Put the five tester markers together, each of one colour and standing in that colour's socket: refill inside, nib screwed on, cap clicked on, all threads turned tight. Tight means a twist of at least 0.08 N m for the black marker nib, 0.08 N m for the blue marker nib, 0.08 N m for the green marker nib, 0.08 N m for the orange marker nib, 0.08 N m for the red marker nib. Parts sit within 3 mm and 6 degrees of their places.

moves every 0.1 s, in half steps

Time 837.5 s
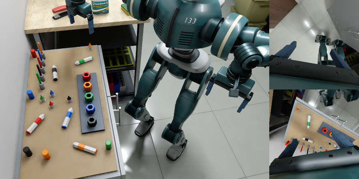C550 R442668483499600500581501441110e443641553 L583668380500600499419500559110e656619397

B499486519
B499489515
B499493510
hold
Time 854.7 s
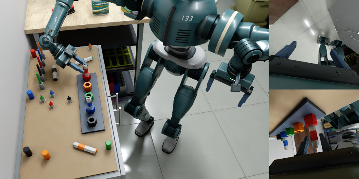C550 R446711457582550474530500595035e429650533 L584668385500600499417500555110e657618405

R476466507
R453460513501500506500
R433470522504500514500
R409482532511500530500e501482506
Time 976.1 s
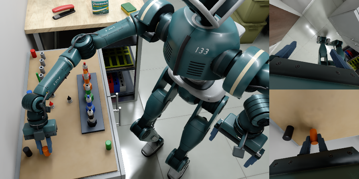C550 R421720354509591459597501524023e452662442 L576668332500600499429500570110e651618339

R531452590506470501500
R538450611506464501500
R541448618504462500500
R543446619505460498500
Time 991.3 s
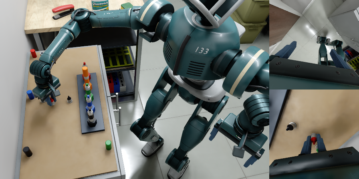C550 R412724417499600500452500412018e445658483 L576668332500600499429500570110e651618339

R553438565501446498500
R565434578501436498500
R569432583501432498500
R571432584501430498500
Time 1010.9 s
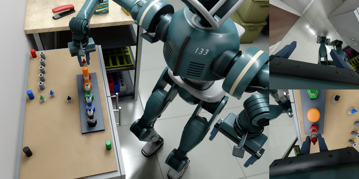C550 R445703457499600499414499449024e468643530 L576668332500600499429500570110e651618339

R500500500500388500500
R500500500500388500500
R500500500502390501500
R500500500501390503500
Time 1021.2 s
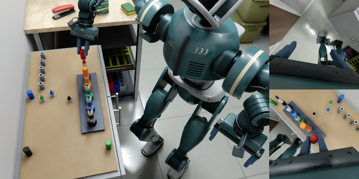C550 R445686456485590459406500533023e492637544 L575668332500600499429500570110e651618339

hold
R500500500
R500504500
R502522501
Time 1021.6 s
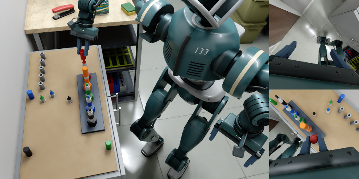C550 R445687456486590459406500533023e491637544 L576668332500600499429500570110e651618339

R502540501e503504504
R502546501
R500544500
R500538500
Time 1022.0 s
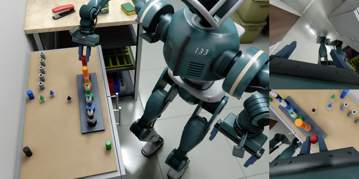C550 R445697456486590459406500533023e491637544 L576668332500600499429500570110e651618339

R500530500
R501526503
R501530503
hold
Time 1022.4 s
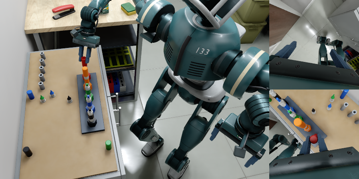C550 R445698456484589458406499533023e491636544 L576668332499600499429500570110e651618339

R501528503
R500516500502494496500
R500504500502490496500
R500502500502492496500
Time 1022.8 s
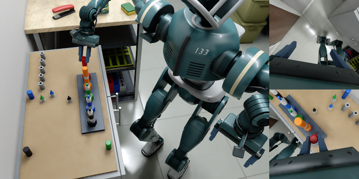C550 R445698457487590458404500529023e491637544 L576668332500600499429500570110e651619339

hold
hold
hold
R501502498501500498513
hold
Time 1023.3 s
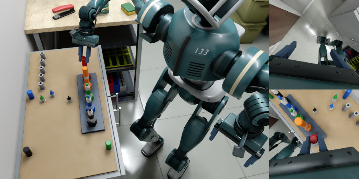C550 R445698457488590458404500528025e491637543 L576668332500600499429500570110e651618339

hold
hold
R501494503
R501472510
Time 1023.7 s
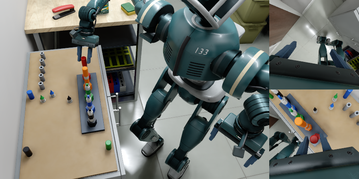C550 R445698457488590458404500528036e490637543 L576668332500600499429500570110e651618339

R503446515502498501500
R503428511505492503500e509508505
R496426500511482506500
R472462480517470507500
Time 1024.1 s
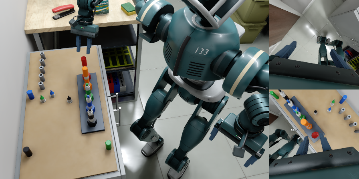C550 R445683459488591461402497521036e491638544 L576668332500600499429500570110e651618339

R449510463523462508500
R432550450527454510500
R420574441527448508500
R416582436528446506500
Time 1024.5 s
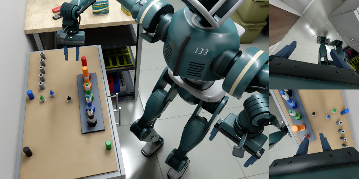C550 R432691448494597476401490486036e468644529 L576668332500600499429500570110e651618339

R414584436528444506500
R415582438526444503500
R418580442525446500500e439548381
R436574454521458500500
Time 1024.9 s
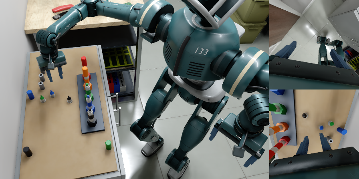C550 R413709434500600494416497446036e450656504 L576668332500600499429500570110e651618339

R457558470513472500500
R477536488506484501500
hold
hold
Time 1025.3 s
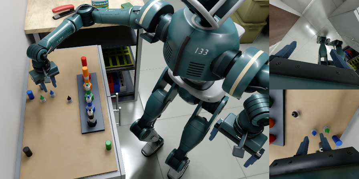C550 R408717430501600500425501434036e448660494 L575668332500600499429500570110e651618339

R500500500
R500504500
R500526500
R499550502
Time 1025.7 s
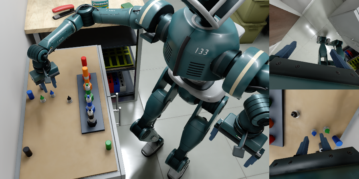C550 R408719430500600500424500435036e448660494 L576668332500600499429500570110e651618339

R499558502
R499550502
R500530500
hold
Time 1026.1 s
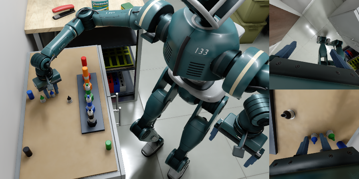C550 R408730431500600500424500435036e448664493 L576668332500600499429500570110e651618339

hold
hold
R500498500499500502464
hold
R500500500
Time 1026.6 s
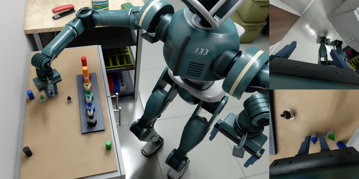C550 R408730431499600500424499435025e448664494 L576668332500600499429500570110e651618339

hold
hold
hold
R501490498501496498500
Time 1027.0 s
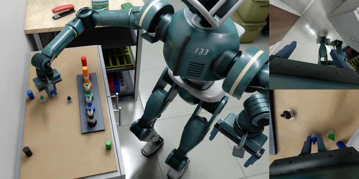C550 R408730431499600500424499435018e448664494 L576668332500600499429500570110e651618339

R506470497501488498500
R525454488500470500500
R549450477500446500500
R567450468501430498500
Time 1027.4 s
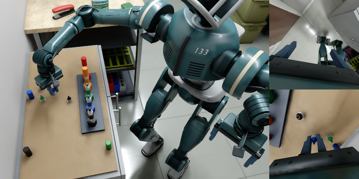C550 R413721428500600500442500419018e448661495 L576668332500600499429500570110e651618339

R575446466501422498500
R579444463500420500500
R579444463500420500500
R579444463501420498500
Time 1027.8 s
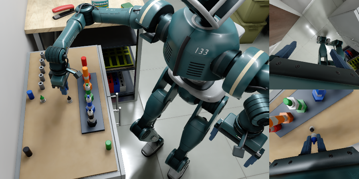C550 R428711421499600500491500400018e447658494 L576668332500600499429500570110e651618339

R579444463501420498500
R577446462501420498500e489480465
R577444462501420498500e489478458
R570452467501426498500e492488457
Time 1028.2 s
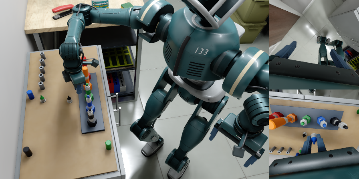C550 R448696412499600500557501418018e445655486 L576668332500600499429500570110e651618339

R557464474501438498500
R537490481500458500500
R518524492498476499500
R504532500498490499500
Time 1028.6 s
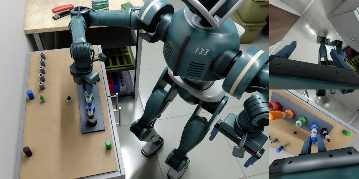C550 R457694408499600500582500442018e444655481 L576668332500600499429500570110e651618339

R499518502
R498504499500500500500
hold
hold
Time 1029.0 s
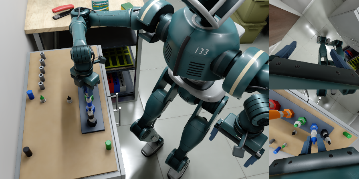C550 R456696408500600500583500444018e444656481 L576668332500600499429500570110e651618339

R498504499
R497508496
R499516497
R500524500
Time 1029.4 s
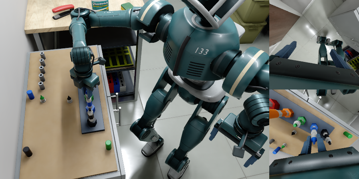C550 R456698407500600500582500443018e445657481 L576668332500600499429500570110e651618339

R499522502
R500514500
R500508500
hold
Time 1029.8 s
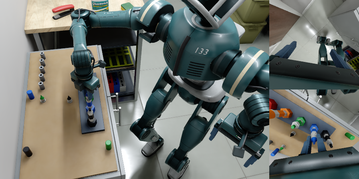C550 R456702407500600500582500443018e445658481 L576668332500600499429500570110e651618339

hold
hold
R500502500500550500500
R500502500500600500500
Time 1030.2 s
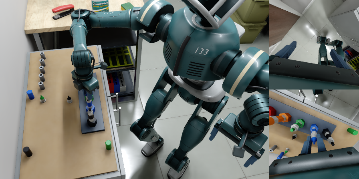C550 R456702408500600500565500424018e445658481 L576668332500600499429500570110e651618339

R500502500500618500500
R500502500500618500500
R500502500500620500500
R500502500500620500500
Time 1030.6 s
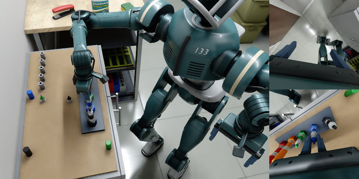C550 R456702408500600500481500402018e445659481 L576668332500600499429500570110e651618339

R500502500499618502500
R498502499499612502500e500498500
R499502497500586500500
R498502499500556500500
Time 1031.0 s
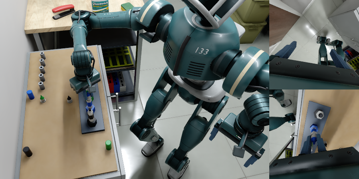C550 R456702408500600501421500439018e445660481 L576668332500600499429500570110e651618339

R498502499499542502500
R498502499499538502500
R498502499499538502500
R498502499499546502500
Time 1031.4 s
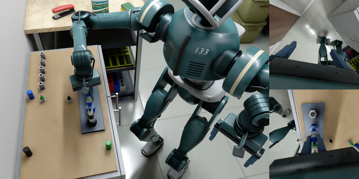C550 R456702408500600501406500465018e445660481 L576668332500600499429500570110e651618339

R498502499499572502500
R498502499499602502500
R498500499499614502500
R498500499499618502500
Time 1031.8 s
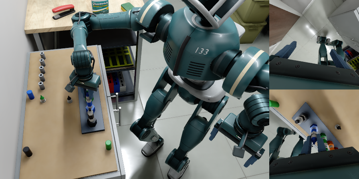C550 R456702408500600501408500539018e445661481 L576668332500600499429500570110e651618339

R498500499499620502500
R498500499499620502500
R498500499499618502500e500500500
R498500499501614503500
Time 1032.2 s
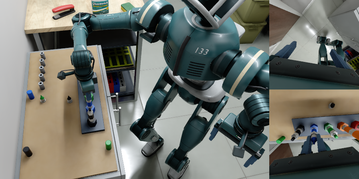C550 R456702408500600500473500596018e445662481 L576668332500600499429500570110e651618339

R498500499501586503500
R498500499499556502500
R498500499499542502500
R498500499499540502500
